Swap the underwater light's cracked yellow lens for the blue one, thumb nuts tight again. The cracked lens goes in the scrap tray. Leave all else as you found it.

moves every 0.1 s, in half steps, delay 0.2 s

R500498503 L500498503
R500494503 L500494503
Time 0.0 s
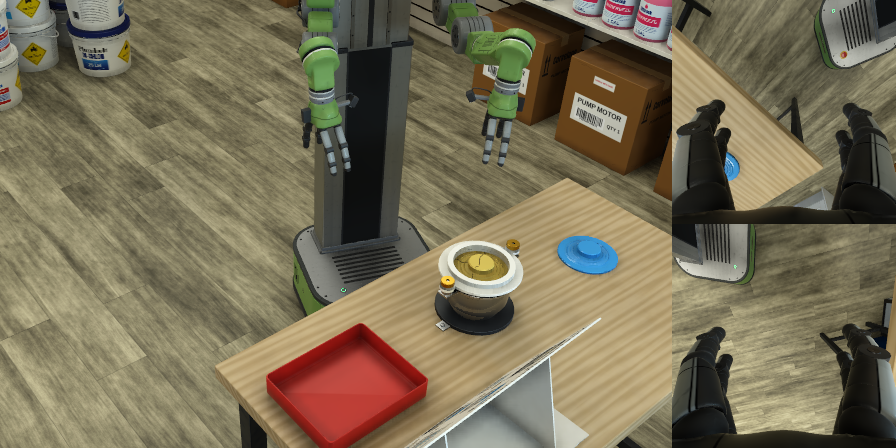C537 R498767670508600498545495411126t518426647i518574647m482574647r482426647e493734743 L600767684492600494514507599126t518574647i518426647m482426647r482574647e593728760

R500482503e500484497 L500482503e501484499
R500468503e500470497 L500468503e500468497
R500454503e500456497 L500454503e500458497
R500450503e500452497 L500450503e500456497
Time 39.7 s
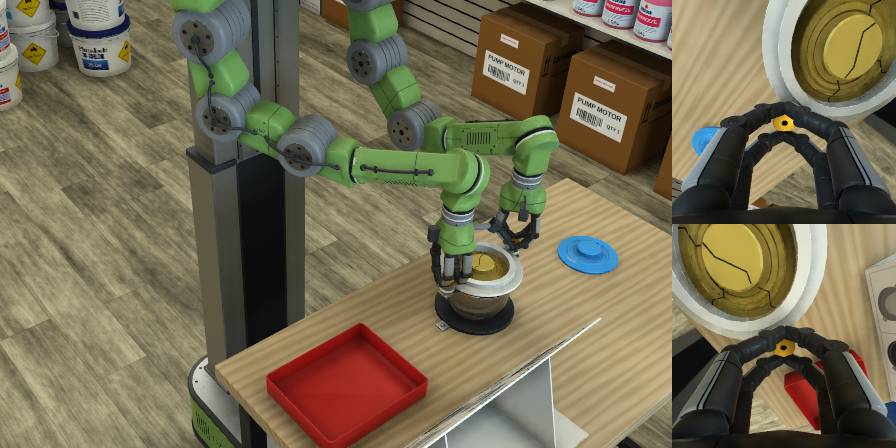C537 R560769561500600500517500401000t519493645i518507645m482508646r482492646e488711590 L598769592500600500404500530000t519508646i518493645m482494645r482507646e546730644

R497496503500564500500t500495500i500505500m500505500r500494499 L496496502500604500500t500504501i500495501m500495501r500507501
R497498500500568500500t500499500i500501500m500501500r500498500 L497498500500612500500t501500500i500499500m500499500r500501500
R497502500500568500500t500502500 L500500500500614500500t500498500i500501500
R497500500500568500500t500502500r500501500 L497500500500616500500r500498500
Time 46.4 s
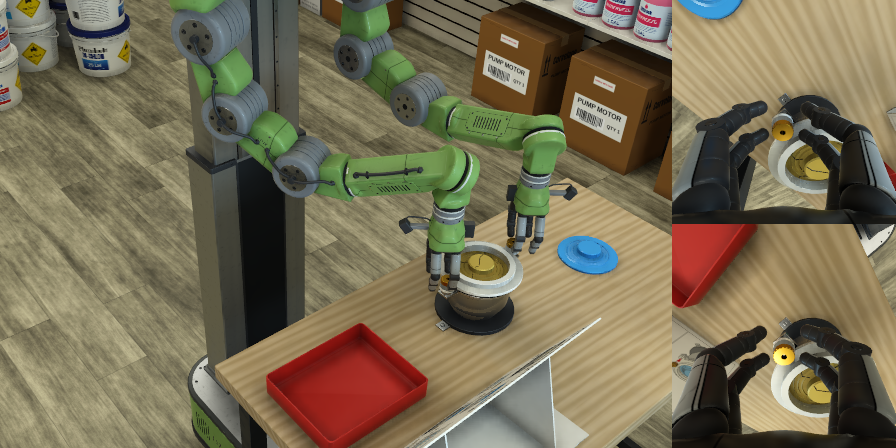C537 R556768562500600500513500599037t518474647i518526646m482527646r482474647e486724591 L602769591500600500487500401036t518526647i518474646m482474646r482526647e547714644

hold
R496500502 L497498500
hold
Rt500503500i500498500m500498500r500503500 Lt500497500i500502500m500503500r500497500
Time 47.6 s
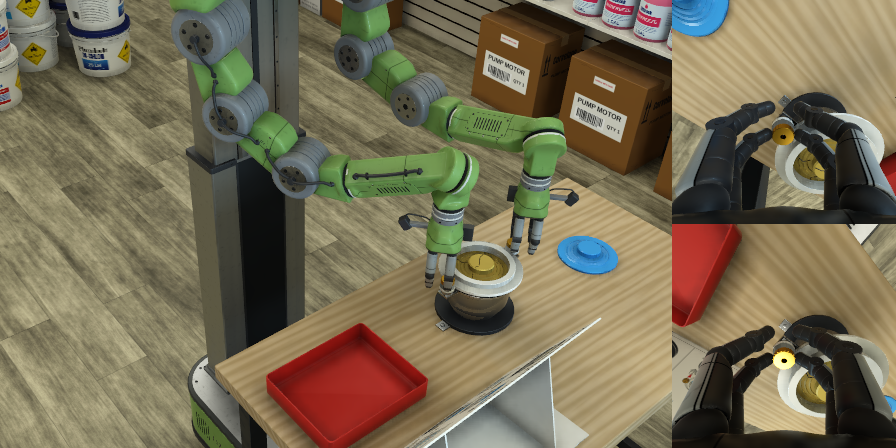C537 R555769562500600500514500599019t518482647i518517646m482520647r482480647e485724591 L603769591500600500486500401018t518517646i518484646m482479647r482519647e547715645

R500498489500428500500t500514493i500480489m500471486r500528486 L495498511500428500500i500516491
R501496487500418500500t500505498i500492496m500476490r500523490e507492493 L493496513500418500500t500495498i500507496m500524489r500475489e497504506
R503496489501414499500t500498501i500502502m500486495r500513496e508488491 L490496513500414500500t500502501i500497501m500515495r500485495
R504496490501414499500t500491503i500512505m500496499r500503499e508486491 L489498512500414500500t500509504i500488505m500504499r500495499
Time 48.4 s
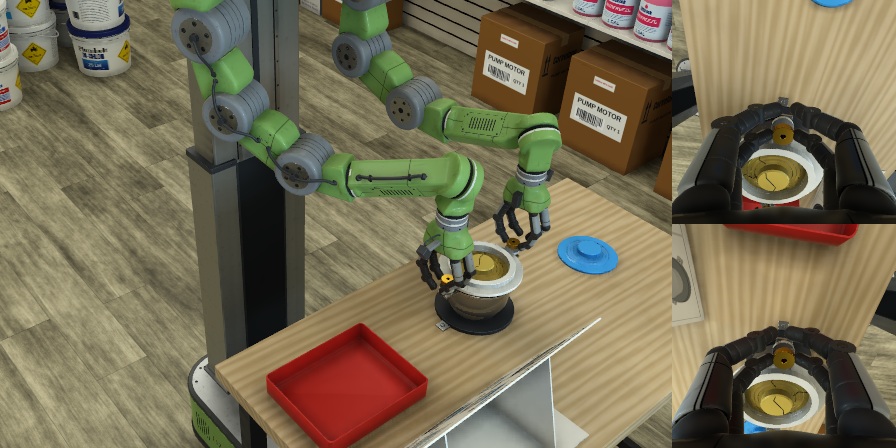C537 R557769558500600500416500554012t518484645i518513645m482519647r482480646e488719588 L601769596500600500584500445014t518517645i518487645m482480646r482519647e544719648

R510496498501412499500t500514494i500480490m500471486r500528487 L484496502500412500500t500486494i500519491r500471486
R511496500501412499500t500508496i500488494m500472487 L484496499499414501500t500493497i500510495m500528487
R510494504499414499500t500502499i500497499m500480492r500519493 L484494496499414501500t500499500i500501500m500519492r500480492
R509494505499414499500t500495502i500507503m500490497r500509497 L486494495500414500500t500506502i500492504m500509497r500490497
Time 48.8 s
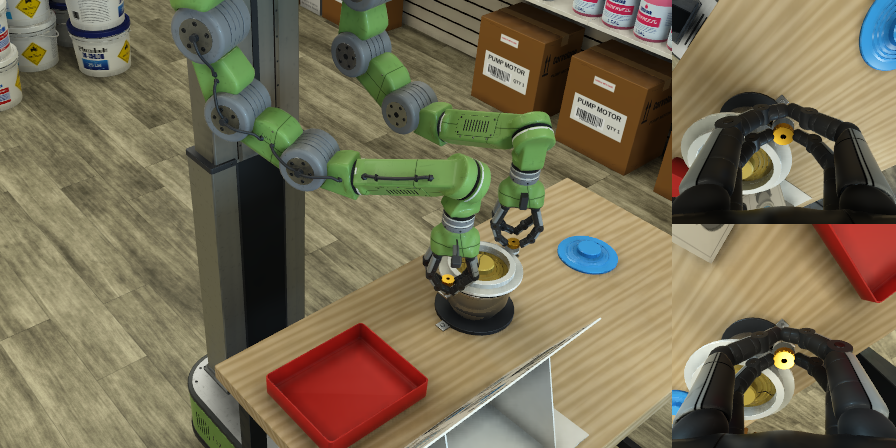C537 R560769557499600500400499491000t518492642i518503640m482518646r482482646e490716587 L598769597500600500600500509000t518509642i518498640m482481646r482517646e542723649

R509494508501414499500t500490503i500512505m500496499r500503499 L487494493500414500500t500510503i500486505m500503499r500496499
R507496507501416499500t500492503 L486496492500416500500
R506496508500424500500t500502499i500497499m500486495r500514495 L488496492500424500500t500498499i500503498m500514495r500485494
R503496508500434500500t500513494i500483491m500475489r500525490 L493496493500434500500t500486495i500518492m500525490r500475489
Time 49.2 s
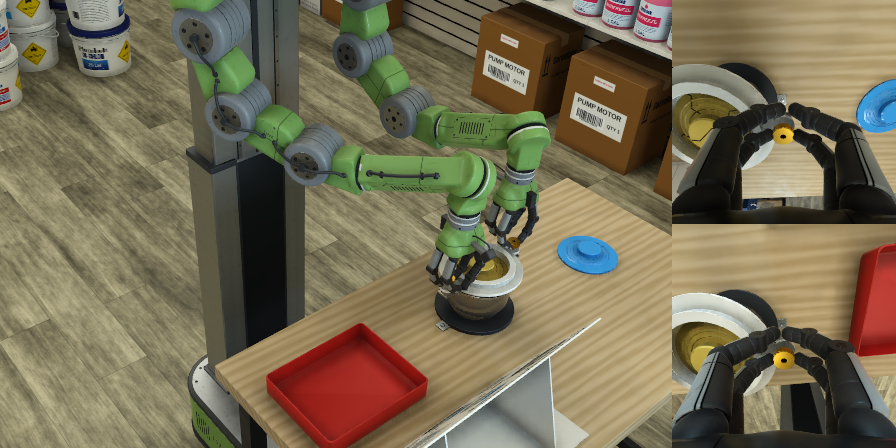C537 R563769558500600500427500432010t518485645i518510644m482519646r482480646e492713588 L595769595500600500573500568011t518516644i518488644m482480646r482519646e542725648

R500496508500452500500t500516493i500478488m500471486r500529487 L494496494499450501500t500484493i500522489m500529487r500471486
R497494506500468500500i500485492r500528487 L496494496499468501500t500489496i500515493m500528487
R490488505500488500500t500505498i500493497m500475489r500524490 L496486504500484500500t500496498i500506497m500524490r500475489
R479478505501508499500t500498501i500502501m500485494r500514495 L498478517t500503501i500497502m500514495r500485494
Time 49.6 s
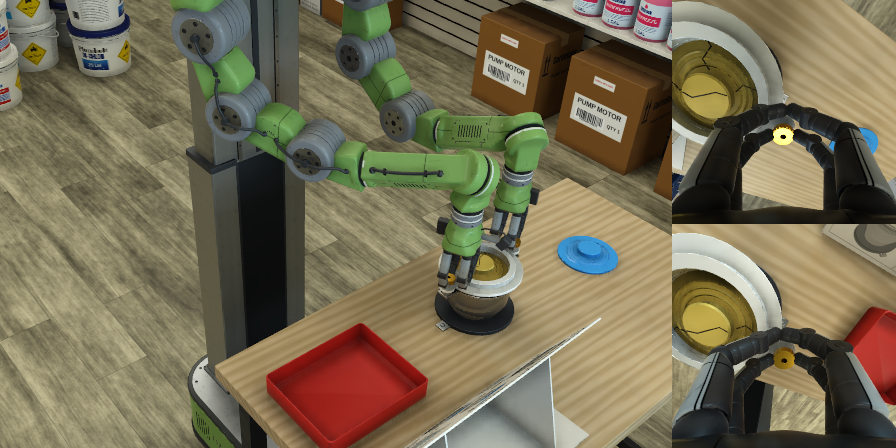C537 R564768560500600500463500407000t518492642i518503640m482518646r482482646e492712588 L594768594500600500536500593000t518508642i518497640m482482646r482518646e542726647

R446480507501532499500t500491503i500512505m500495499r500504499 L501482548t500510503i500487505m500504499r500495499
R411490512500554500500t500491503i500512505m500496499r500503499 L505490582500500500500i500487505m500503499r500496499
R389500516499568501500t500497501i500505502m500491497r500508497 L506502602t500503501i500495502m500509497r500491497
R386512516500572503500t500509497i500488495m500480492r500520493 L504520603t500491497i500511495m500520492r500480492
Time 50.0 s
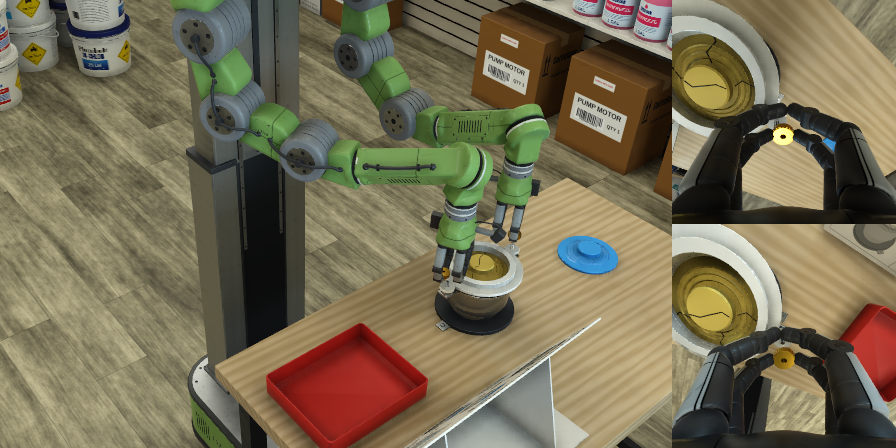C537 R556765561501600500452501412006t518486644i518509643m482519646r482480646e482716591 L595765601500600500532500595008t518515644i518491643m482480646r482518646e540726653

R414550512501556501500t500517493i500477488m500471486r500529487 L501558578t500484494i500523489m500529487r500471486e466516542
R448592506501536501500i500481490e472526509 L496592545503498500500t500487494i500519490e470528529
R476614499t500505498i500492496m500475489r500524490 L495608520t500493496i500511494m500528487
R493614499t500498501i500502501m500485495r500514495e487542505 L496608507t500499500i500501500m500519493r500480492e489520509
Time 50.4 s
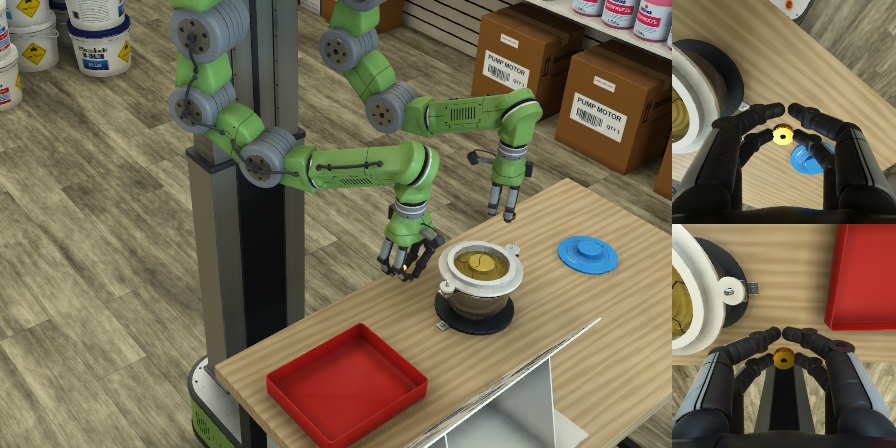C537 R536772564501600500418501442000t518492642i518503640m482518646r482482646e466724597 L595774620500600499532501595000t518509642i518497640m482481646r482517646e533730662

R497594500500502500500t500491503i500512505m500495499r500504499 L493588504t500506502i500492503m500509497r500490496
R497566503t500491503i500512505m500496499r500503499 L490562505t500510504i500486506m500503500r500496499
R496540504t500496501i500506502m500492497r500507498 L492536503i500488505m500504499
R496524502t500508497i500490495m500481492r500519493 L493522504t500498499i500503499m500515495r500486495
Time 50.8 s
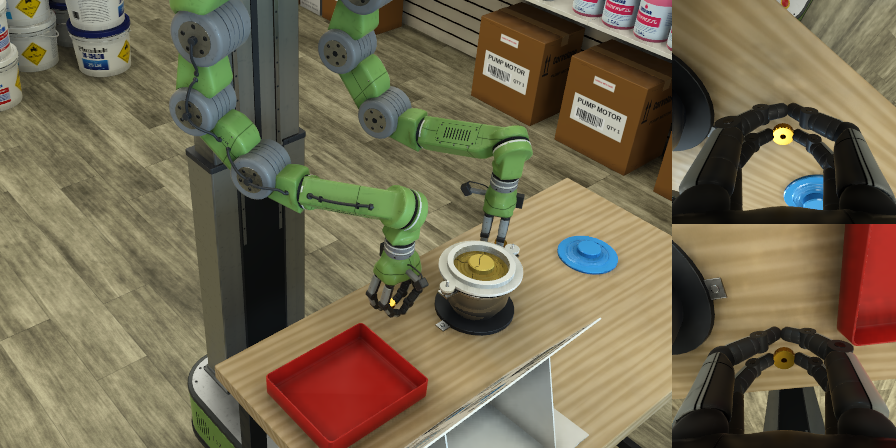C537 R534795563499600501416500446006t518486644i518509643m482519647r482480646e465731597 L594795622499600501531500595002t518512643i518494642m482481646r482518646e530734664

Rt500516493i500478488m500472486r500528487 Lt500486494i500518491m500526489r500475489
R497502500m500472486r500529486 L497502500t500484493i500522488m500529486r500471486
Ri500488494r500528487 L499500499i500515492
Rt500502499i500498499m500481492r500520492 Lt500496498i500506497m500524489r500475489
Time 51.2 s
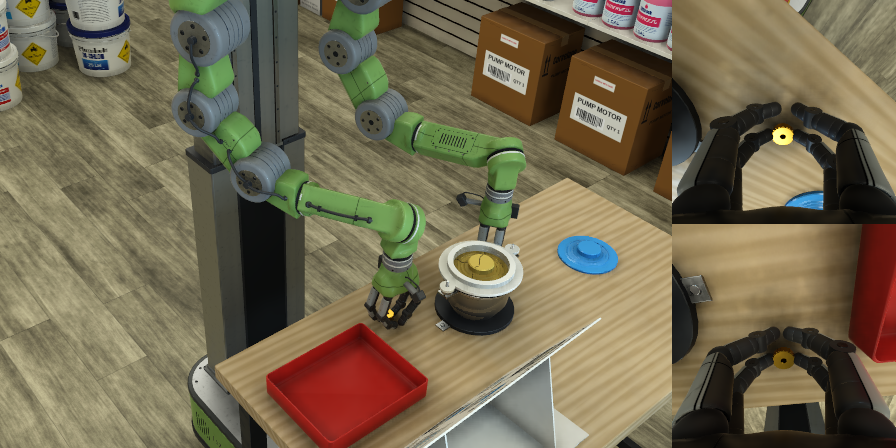C537 R534799564500600500416500446000t518492642i518503640m482517646r482481646e465732597 L593799622500600500531500595000t518509642i518496640m482481646r482518646e529735665

Rt500494502i500507504m500491497r500510497 Lt500503501i500497502m500514495r500485494
Rt500490503i500513505m500497499r500503499 Lt500510503i500487505m500504499r500495498
Rt500491503i500513505m500498499r500502499 Lt500510504i500486505m500503499r500497499
Rt500490502i500514503m500503500r500497500 Lt500512503i500484504m500498500r500502500
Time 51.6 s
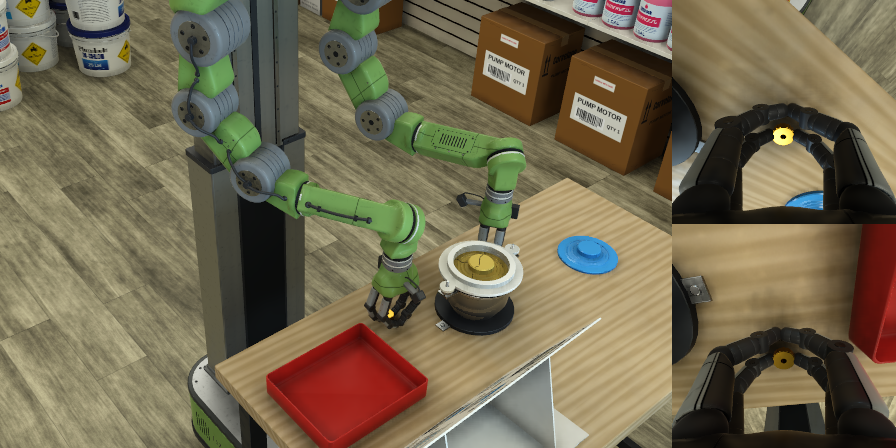C537 R534799564500600500416500446001t518489643i518506642m482518646r482481646e465732597 L594799622500600500531500595000t518510642i518496641m482481646r482518646e529735665

Rt500488501i500516502m500509500r500492500 Lt500512502i500484503m500492500r500509500
Rt500488501i500514501m500511500r500491500 Lt500511501i500486502m500490500r500511500
Rt500493501m500509501
Li500495500
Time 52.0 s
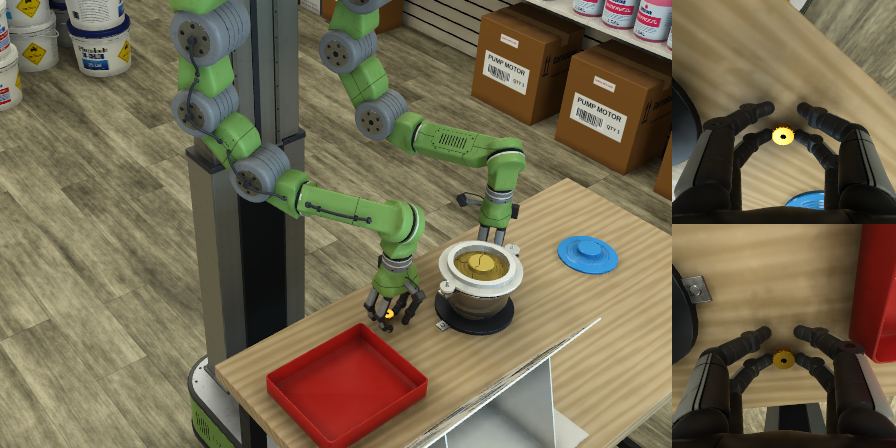C537 R534799564500600500416500446033t518474646i518524646m482524646r482476646e465732597 L593799622500600500531500595033t518526646i518477646m482476646r482523646e529735665

Ri500501500m500501500 Li500498500
hold
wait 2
R499482501t500495500i500506500m500506500r500494500 L499482501t500506500i500494500m500494500r500506500
R499460501t500489500i500511500m500512500r500488500 L499460501t500511500i500489500m500489500r500511500
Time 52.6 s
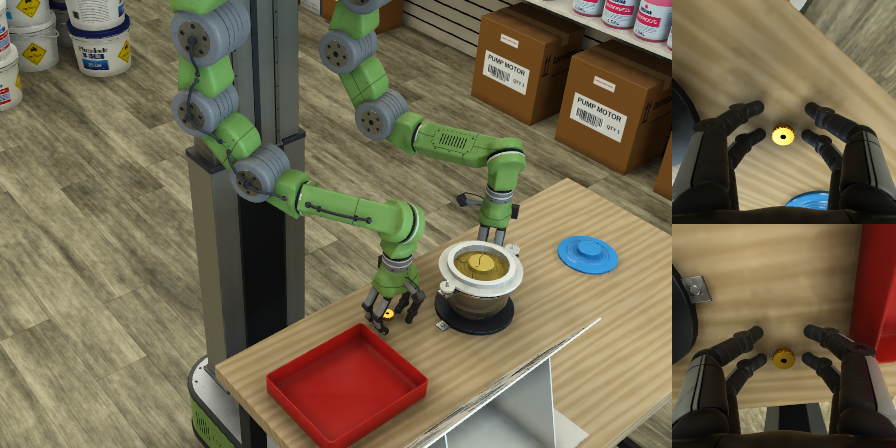C537 R534799564500600500416500446044t518470647i518530646m482529646r482471646e465732597 L593799622500600500531500595045t518530647i518470647m482470646r482530646e529735665

R499432501t500484500i500516500m500516500r500484500 L499432501500502500500
R499408501t500483500i500518500m500518500r500482500 L500412500499510499500
R497392500t500483500i500519500m500519500r500481500 L511404500498536496500
R501384501501502501500t500483500i500519500m500519500r500481500 L524412498500562494500
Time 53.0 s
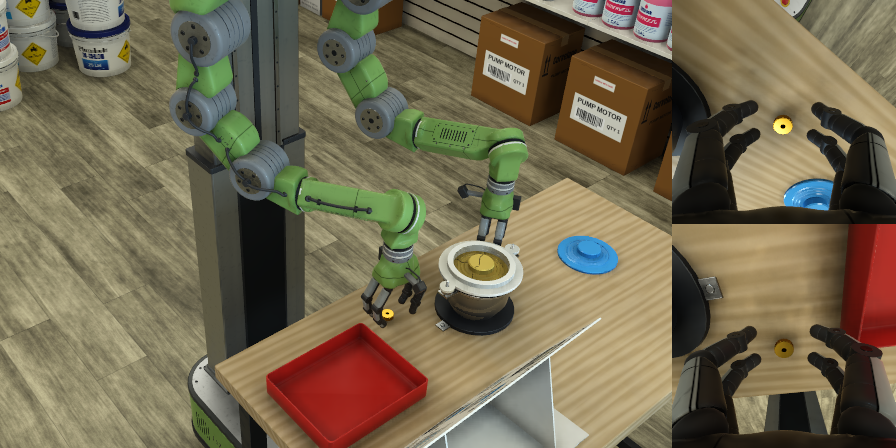C537 R534788564500600500416500446070t518456647i518542647m482542647r482458646e464729598 L594788622500600500533500595064t518540647i518460647m482461646r482539646e529732665

R521390507500516503500t500484500i500518500m500518500r500482500 L531438496500580492500
R546404513500536503500t500486500i500517500m500517500r500483500 L534466496501592490500
R578440522501562501500t500491500 L537480496503594489500
R603476528500582500500t500493500 L537480496502594486500
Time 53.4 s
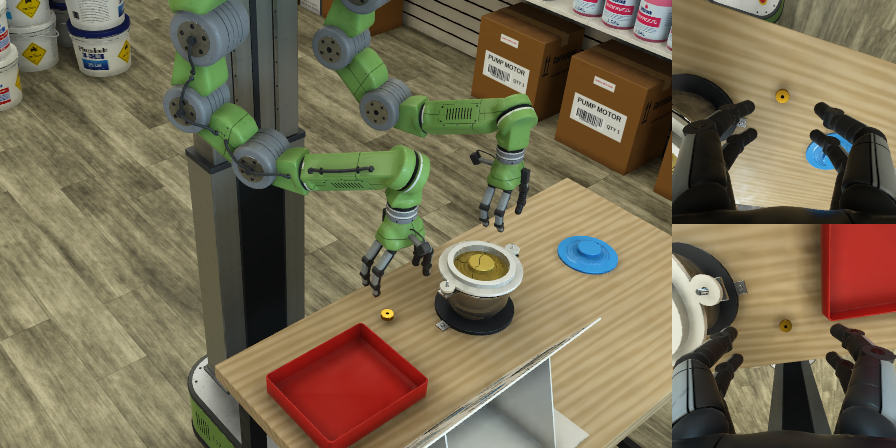C537 R537765565500600500411500454115t518435647i518566647m482566647r482434647e471719596 L599773622505600497574498567066t518541647i518459647m482459646r482541646e533727663

R613492532500590500500 L537480496504594484500
R611496534500590500500 L534482496507594484500
R608500534500588497500 L532480498508592483500
R598504530498582496500 L532478498509592481500
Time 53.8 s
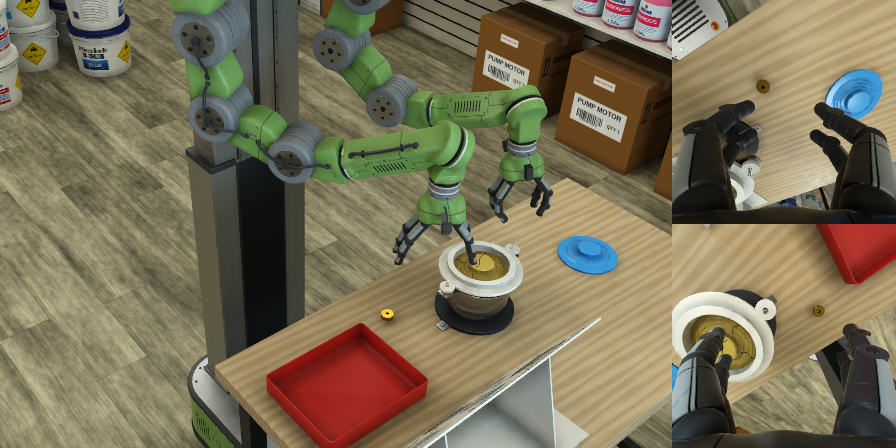C537 R560759571499600500401499514126t518426647i518574647m482574647r482426647e492715593 L608769620512599494599488501066t518541647i518459647m482459646r482541646e535724662

R566514521498558496500 L532478498512592481500
R530524512500528497500 L532478495514592480500e514482494
R509520505501510496500 L531480494515592481500e514484494
R500508500 L531480496516592480500e514488494
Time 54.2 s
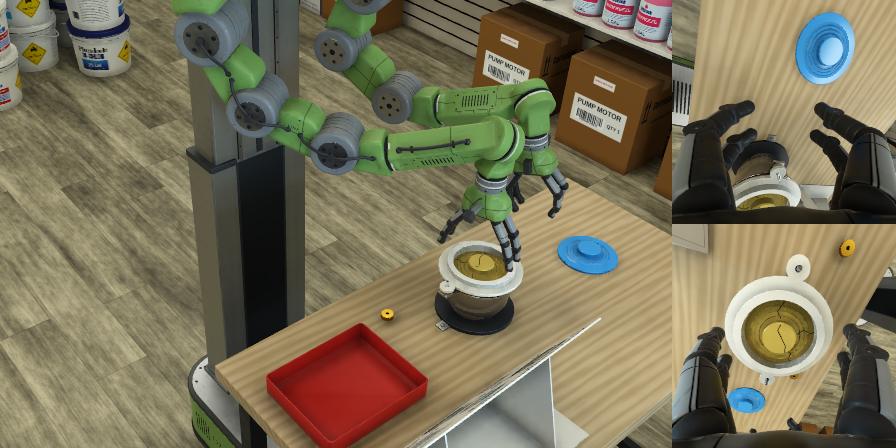C537 R578763576498600500421499561126t518425647i518574647m482574647r482426647e504711594 L618764619520597490567479429066t518541647i518459647m482459646r482541646e538721661

R496502499500502497500e499504499 L531480496518588478500e511488497
L531482496518582478500e513490495
L524486498514564483500e510492498
L514488500508542488500
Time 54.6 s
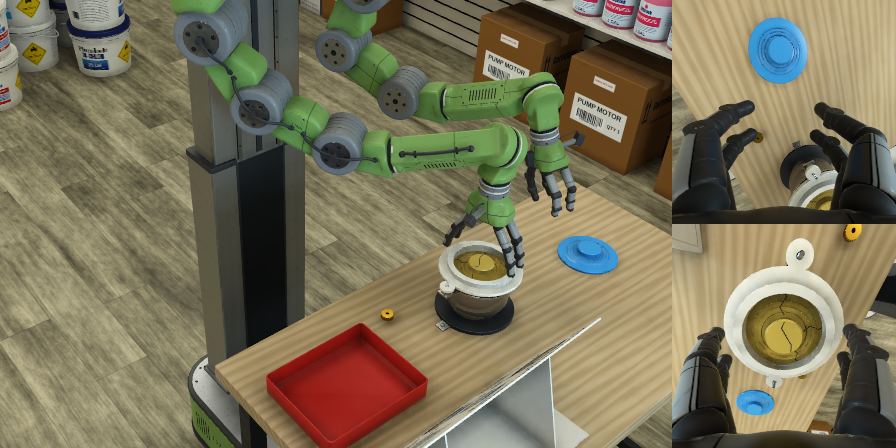C537 R579764576500600500422500563126t518425647i518574647m482574647r482426647e504712594 L624761618526596488513484402066t518541647i518459647m482459646r482541646e541718660

L506494500506522494500
hold
hold
R497498500
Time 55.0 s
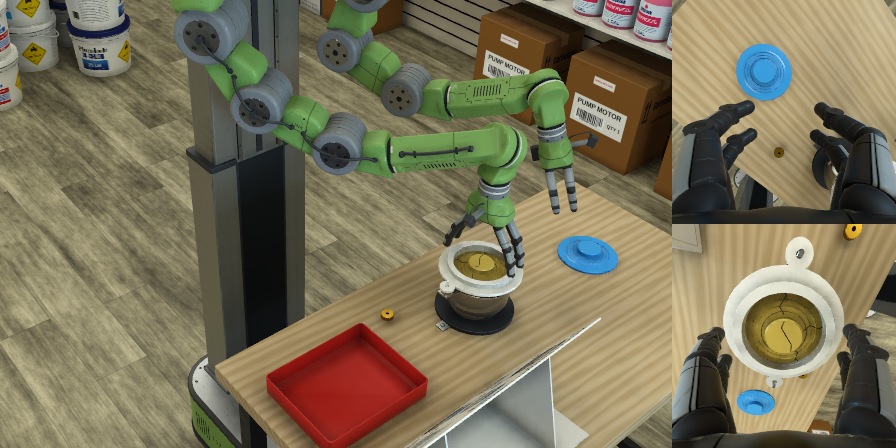C537 R579764577500600500422500563126t518425647i518574647m482574647r482426647e504712594 L628759618529595486484490402066t518541647i518459647m482459646r482541646e542717660

hold
Rt500496498i500504498m500505498r500495498
Rt500487491i500514492m500514492r500486492
Rt500479485i500523486m500523486r500477486
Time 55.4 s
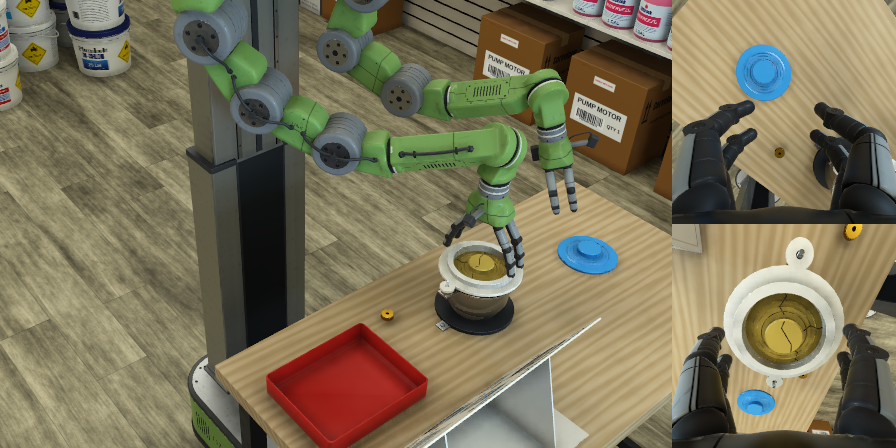C537 R579764577500600500422500563126t518425647i518575647m482575647r482425646e504712594 L628759618529595486484490402066t518541647i518459647m482459646r482541646e542717660

Rt500478483i500523484m500523484r500477484
Rt500486488i500516488m500516488r500484488
hold
hold
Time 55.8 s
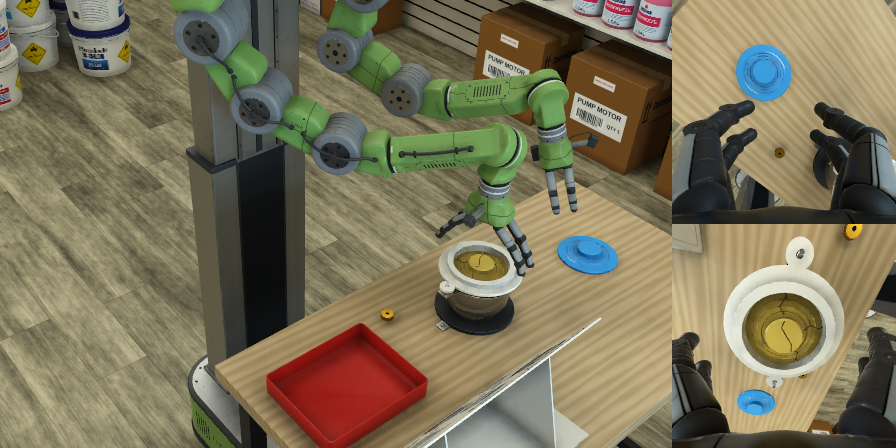C537 R579764577500600500422500563126t518400629i518599631m482599631r482401631e504712594 L628759618529595486484490402066t518541647i518459647m482459646r482541646e542717660

hold
R497516500t500503502i500497502m500497502r500503502
R497530500t500509508i500490506m500490506r500510506
R496530502t500512510i500487508m500487508r500513508
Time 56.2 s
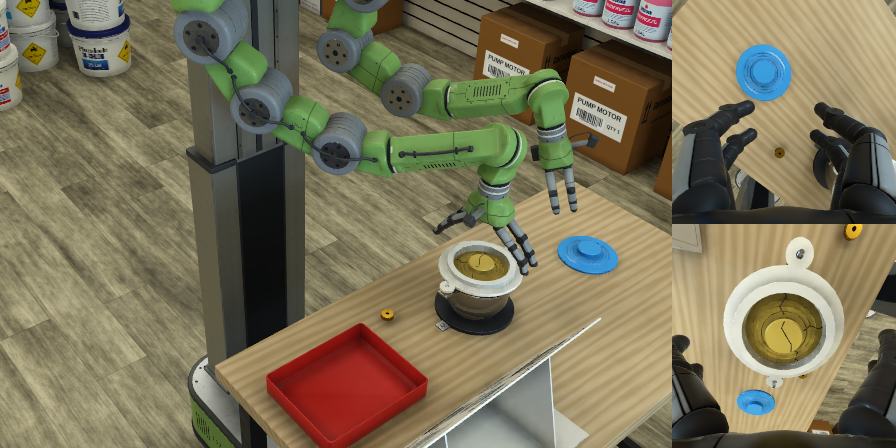C537 R579766577500600500422500563126t518400627i518601629m482601629r482399630e504712594 L628759618529595486484490402066t518541647i518459647m482459646r482541646e542717660

R496522502t500512510i500487508m500487508r500513508
R497512500t500503502i500497502m500497502r500503502
R497502500t500511506i500484508m500483508r500516508
Rt500504503i500496503m500496503r500503503
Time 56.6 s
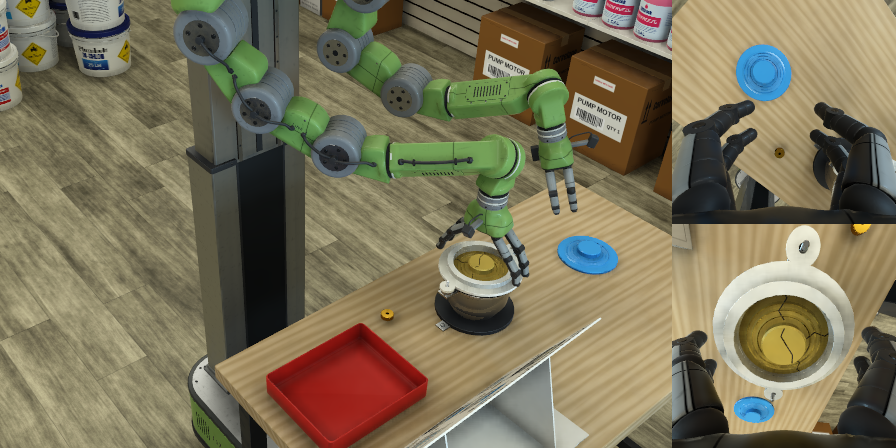C537 R579771577500600500422500563126t518412638i518588638m482588638r482413638e504713594 L628759618529595486484490402066t518541647i518459647m482459646r482541646e542717660

Rt500506503i500490505m500490505r500510505
Rt500516506i500474508m500475508r500526508
Rt500498499i500503499m500503499r500497499
Rr500490496
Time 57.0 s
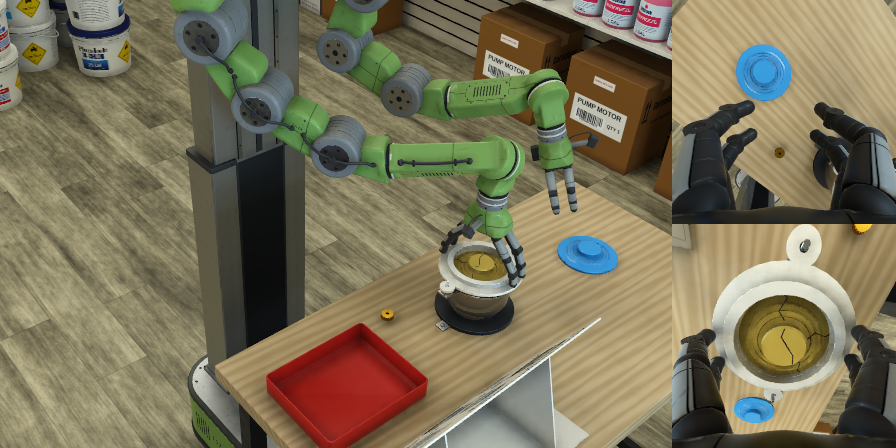C537 R579771577500600500422500563126t518422643i518574644m482575644r482426645e504713594 L628759618529595486484490402066t518541647i518459647m482459646r482541646e542717660

R496498499t500490496i500513495m500513495r500488495
R496498499t500497498i500506497m500506497r500495497
Ri500501499m500501499r500499499
hold
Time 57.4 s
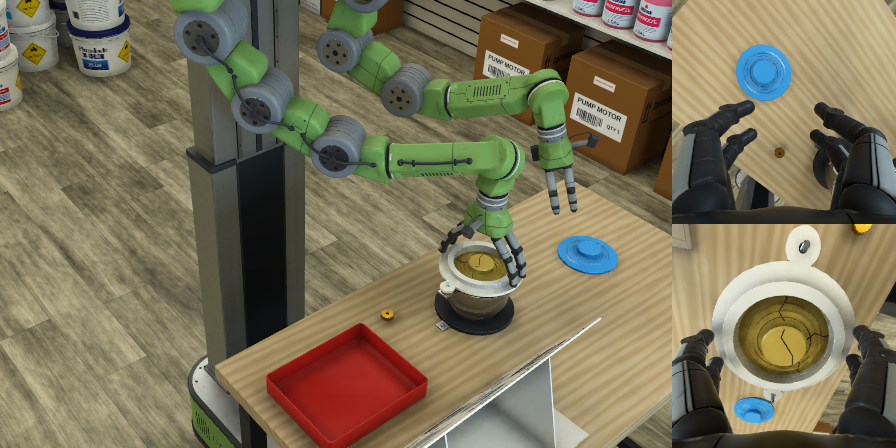C537 R579771576500600500422500563126t518416640i518585641m482585640r482415641e503713594 L628759618529595486484490402066t518541647i518459647m482459646r482541646e542717660

hold
Rt500508506i500494504m500494504r500505504
Rt500511507i500489506m500489506r500511506
Rt500511505i500489505m500489505r500512505
Rt500509502i500489503m500489503r500512503
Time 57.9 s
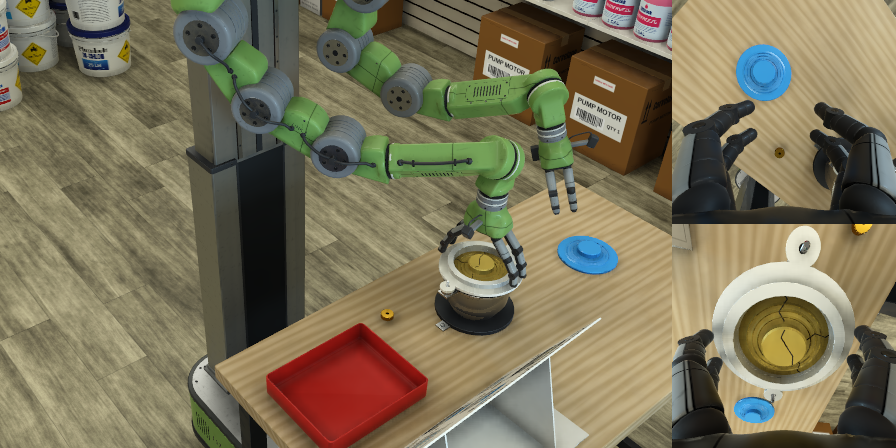C537 R579771576500600500422500563126t518420643i518581642m482582642r482418642e503713594 L628759618529595486484490402066t518541647i518459647m482459646r482541646e542717660

Rt500500499m500495501r500503501
Rt500504502i500482506m500481506r500518506
Rt500517505i500464507m500462507r500538507
R497498500t500530505i500449504m500448504r500555504
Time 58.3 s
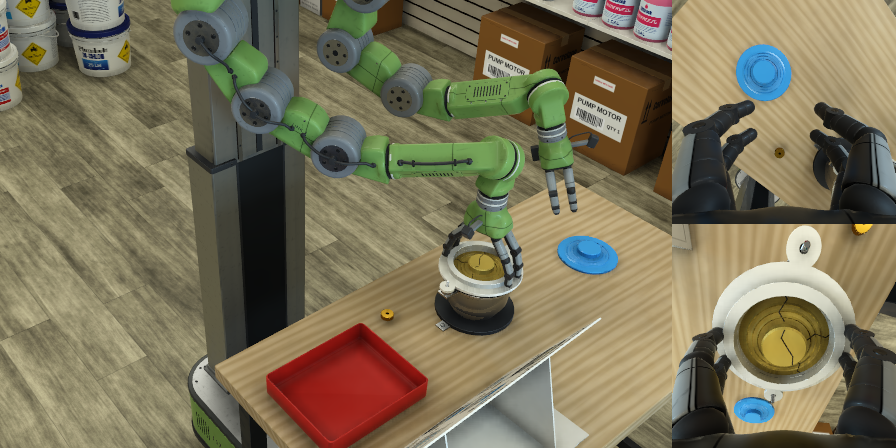C537 R579771576500600500422500563126t518426645i518573645m482574645r482425645e503714594 L628759618529595486484490402066t518541647i518459647m482459646r482541646e542717660

R497494500t500530505
R499482499
R499468499
R497458500
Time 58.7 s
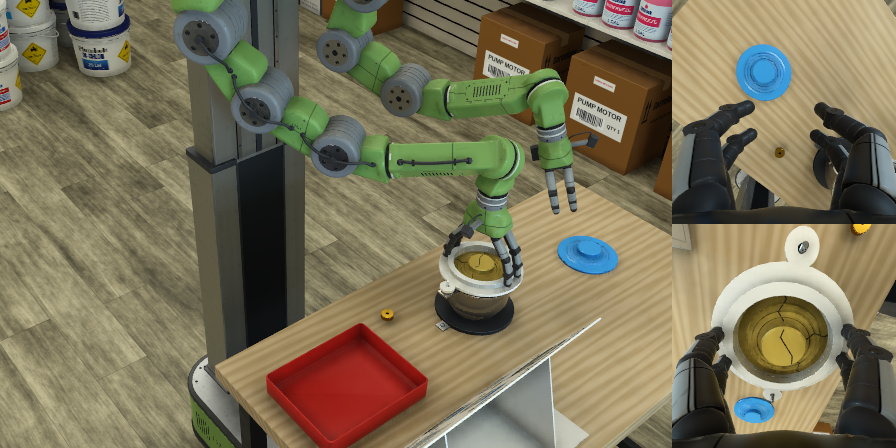C537 R579770577500600500422500563126t519427646i518571647m482571647r482427646e504713594 L628759618529595486484490402066t518541647i518459647m482459646r482541646e542717660

R488450486497500500500 L496496502
R475442462496506499500
R457450435496512499500
R442470410494518500500
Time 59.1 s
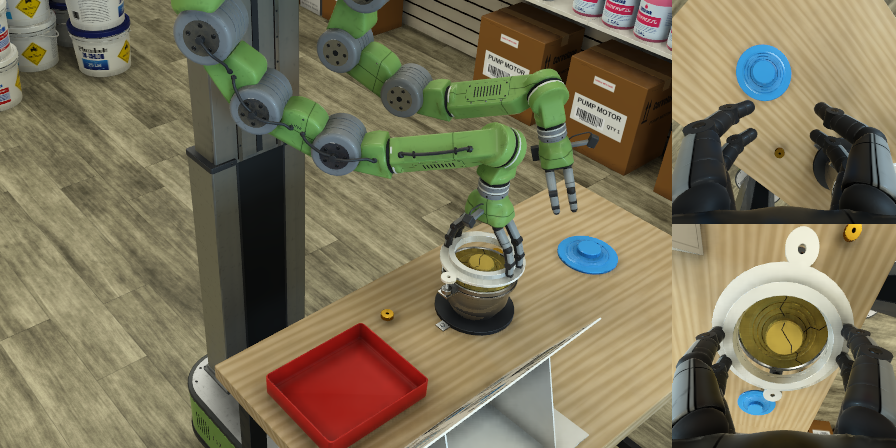C537 R578761574500600499423501564126t519427646i518571647m482571646r482427646e502712593 L628759618529595486484490402066t518541647i518459647m482459646r482541646e542717660

R435488394493520499500
R432494391493522499500
R428494396492522500500
R425494399490522499500
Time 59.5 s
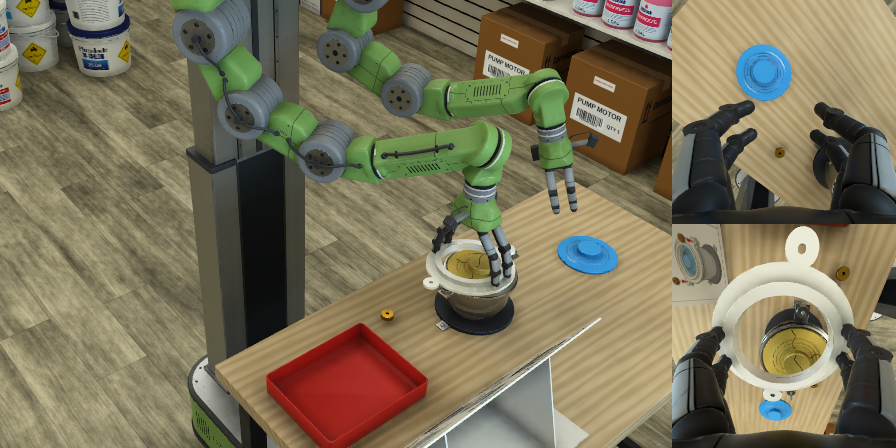C537 R566756554502600495433505574126t519427646i518571647m482571646r482427646e495714585 L628759618529595486484490402066t518541647i518459647m482459646r482541646e542717660

R418494403491522497500
R414494408491522497500
R410494412490522496500 L487498493500504497500
R404496418490522496500 L473498480500512497500
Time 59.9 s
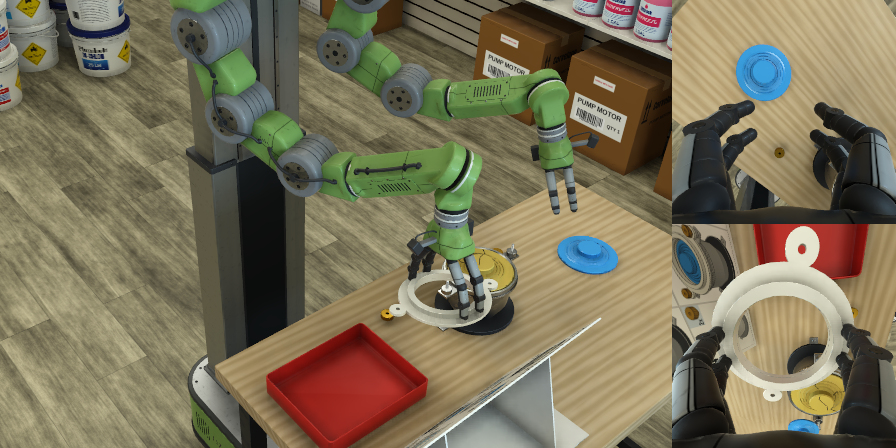C537 R549755531502599489446511583126t519427646i518571647m482571646r482427646e485717579 L628759618529595486484490402066t518541647i518459647m482459646r482541646e542717660

R399496423493522496500 L452498457501524499500
R395494428493522496500t499529505i501451503m501450503r501554503 L429496435503536497500
R392494434491522495500 L415496424503544497500
R389494439491522495500 L410496420501546496500
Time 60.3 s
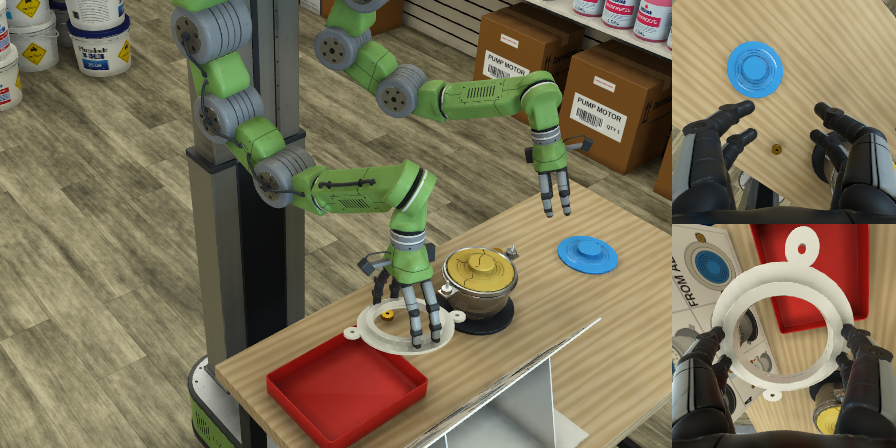C537 R529754513504598482461518590126t519427646i518571647m482571646r482427646e474721575 L621759611529594483471491405066t518541647i518459647m482459646r482541646e536718660

R388496446491524495500 L409498419500546494500
R384496454491524495500t499530505i501452503m501451503r501554503 L409498419501548493500
R383494461491522495500 L412498419501546493500
R382494465491522495500i501452504m501451504r501554504 L413498420498544493500
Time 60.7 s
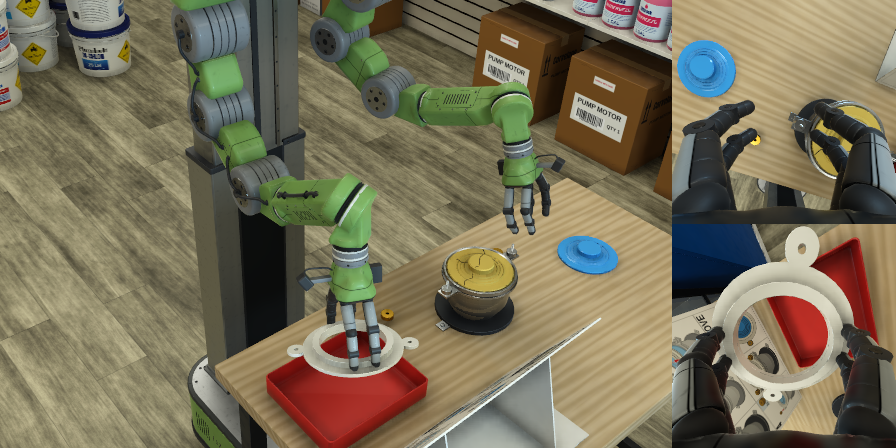C537 R504753499505597475479525594126t519427646i518571647m482571646r482427646e463725575 L601758593525593475440495420066t518541647i518459647m482459646r482541646e530719660

R380494469493522493500i501452504m501451504r501554504 L426498433498538493500
R382494473493522493500i501452504m501451504r501554504 L446498455498528496500
R399496479494518494500i501452504m501450504r501554504 L468498473499518499500
R427496486496514496500i501452504m501450504r501554504 L487498488
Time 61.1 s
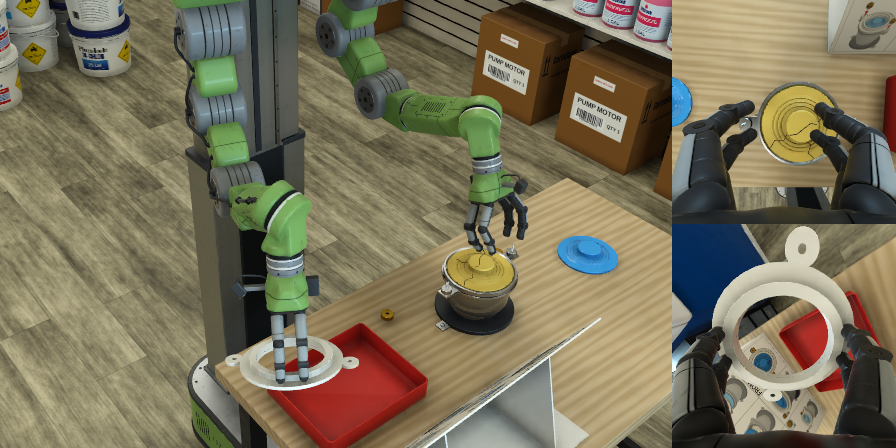C537 R478752491506595469496531595126t519427646i518571647m482572646r482427646e452728576 L583758576522592469418500442066t518541647i518459647m482459646r482541646e528719658

R457496493496508499500i501452504m501450504r501554504
R484496499i501452504m501450504r501554504 L500500503
Rt498530505i501452504m501450504r501554504
Ri501452504m501450504r501554504 L500498503499502499500
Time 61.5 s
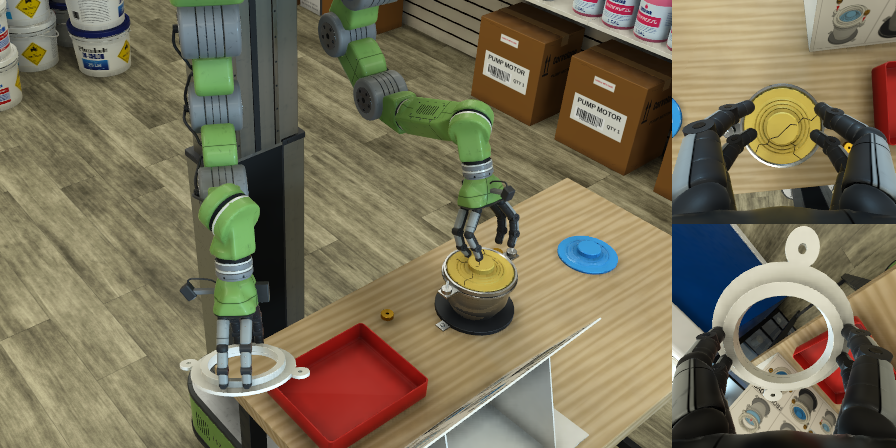C537 R464752488506594466505534594126t519428646i518571647m482572646r482427646e449729577 L580758573521592467415500447066t518541647i518459647m482459646r482541646e528719658

R500498503500502500500i502452504m501450504r501554504 L500498503
Ri502452503m502450503r502554503 L499498504500500500500
Ri502452503m502450503r502554503
Ri502452504m502450504r502554504
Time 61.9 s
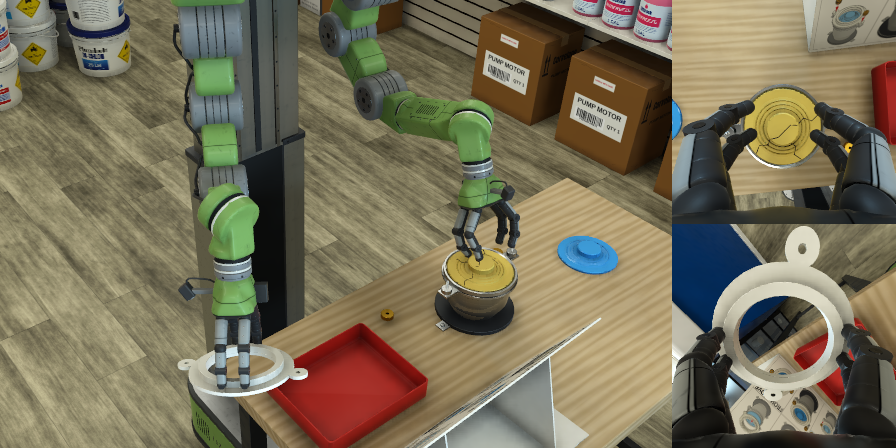C537 R464752488506594466506534594126t518428646i518571647m482572646r482427646e449729577 L580758573521592467415500447066t518541647i518459647m482459646r482541646e528719658

Ri502452504m502450504r502554504
Ri502452504m502450504r502554504
R503496506i502452504m502450504r502554504 L503500503
Ri502452504m502450504r502554504
Ri502452504m502451504r502554504 L502500504
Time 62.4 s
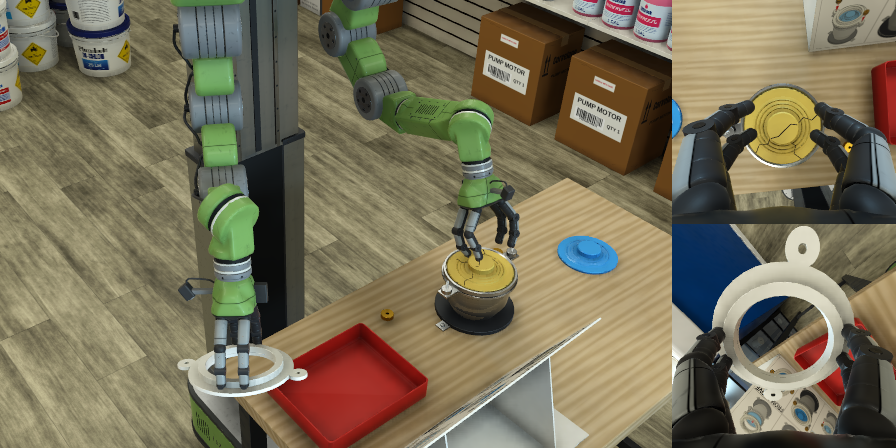C537 R464752488506594466506534594126t518428646i518571647m482572646r482427646e449729577 L581758573521592467415500447066t518541647i518459647m482459646r482541646e528719658

Ri502452504m502451504r502554503
Ri502452504m502451504r502554503
Ri502452504m502451504r502554503
Ri502452504m502451504r502554503 L500510503
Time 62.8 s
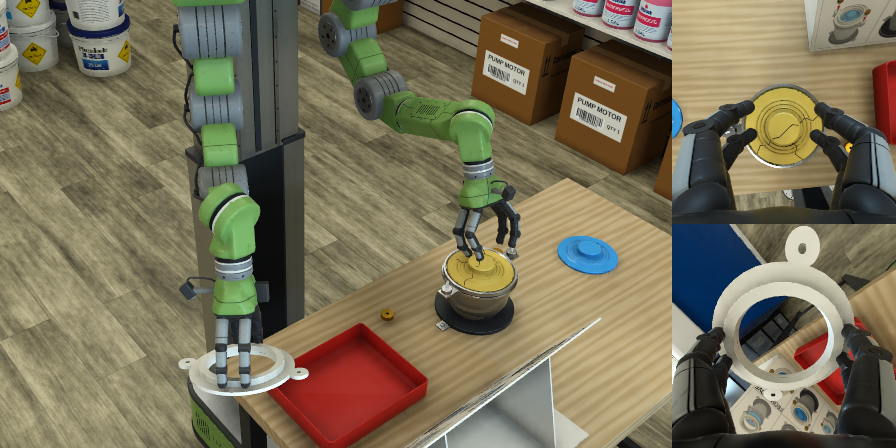C537 R464752488506594466506534594126t518428646i518571647m482572646r482427646e449729577 L581758574521592467415500447066t518541647i518459647m482459646r482541646e528719658

Rt499531505i502452504m502451504r502554503 L500524503
Ri502452504m502451504r502554503 L499536504500498500500
Ri502452504m502451504r502554503 L499542504
Ri502452504m502451504r502554503 L500536503
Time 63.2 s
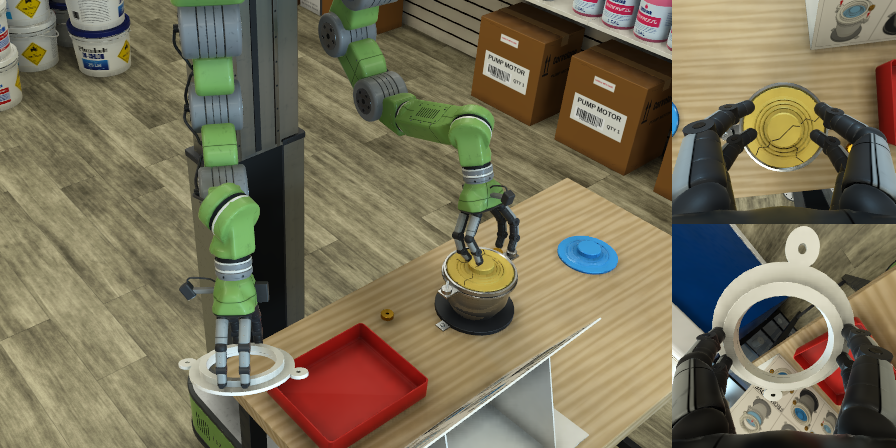C537 R464752488506594466506534594126t518428646i518571647m482572646r482427646e449729577 L581763574521592467415500447066t518541647i518459647m482459646r482541646e527721659

Ri502452504m502451504r502554503 L500524503
Ri502452504m502451504r502554503 L500512503
Ri502453504m502451504r502554503 L500504503
Ri502453504m502451504r502554503
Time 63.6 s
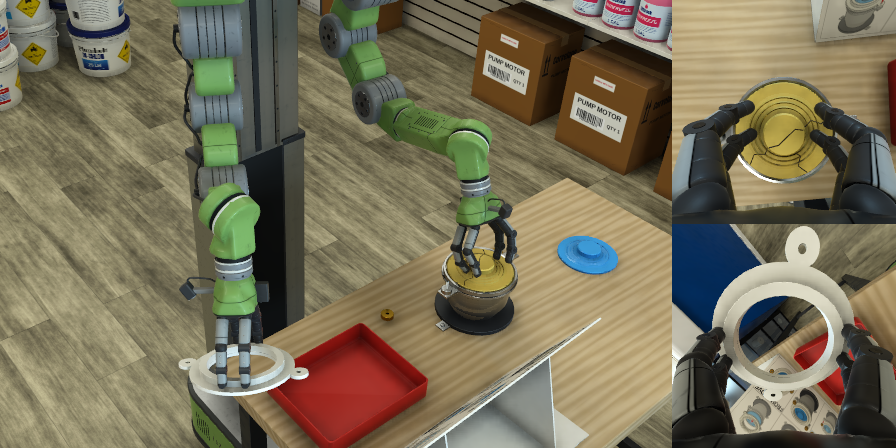C537 R464752488506594466506534594126t518428646i518571647m482572646r482427646e449729577 L581769574521592467416500446066t518541647i518459647m482459646r482541646e527723659

Ri502453504m502451504r502554503
Ri502453504m502451504r502554503
Ri502453504m502451504r502554503
Ri502453504m502451504r502554503 Lt500498500i500502500m500502500r500498500
Ri502453504m502451504r502554503 Lt500492500i500508500m500508500r500492500
Ri502453504m502451504r502554503 Lt500488500i500512500m500512500r500488500
Ri502453504m502451504r502554503 Lt500488500i500512500m500512500r500488500
